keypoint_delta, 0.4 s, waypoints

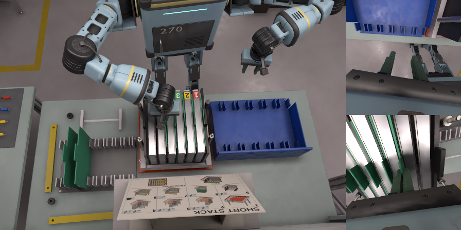R -23 1078 415, 0 100 0, -100 0 -6, 3. L 336 1019 607, 0 100 0, -99 1 11, 39. Base. Camera 2119, 1 93 37, 100 -1 0

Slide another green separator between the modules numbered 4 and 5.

R500523500495501500504501500 L500500500 B500500500
